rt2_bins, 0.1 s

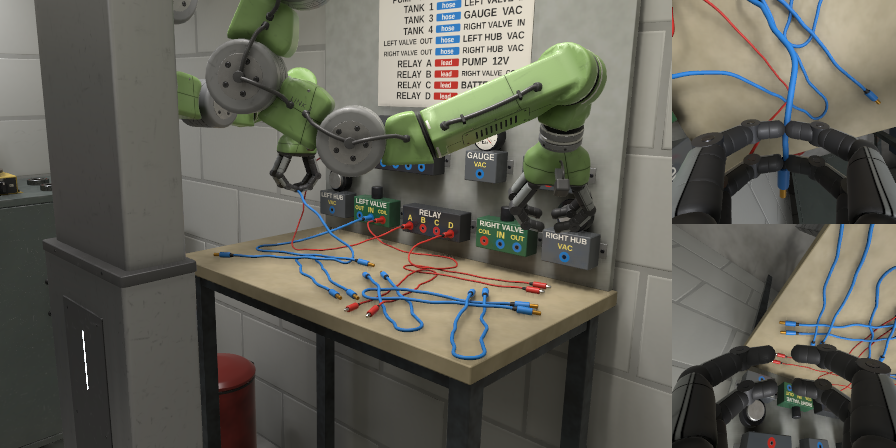R 406 -417 179, 33 24 -91, -58 82 0, 13, tips 18 -15 130, 18 14 130, -18 15 130, -18 -14 130. L 482 290 139, -6 2 -100, -95 30 6, 0, tips 18 8 131, 18 -7 131, -18 -8 131, -18 9 130. Base. Camera -515 -889 395, 68 70 -21, 72 -69 0

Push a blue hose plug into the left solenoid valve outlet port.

0 128 128 128 128 128 128 228 128 128 128 128 128 128 128 128 128 128 128 128 136 118 128 125 121 99 255 128 127 127 128 130 126 128 130 126 128 126 126 128 128 128
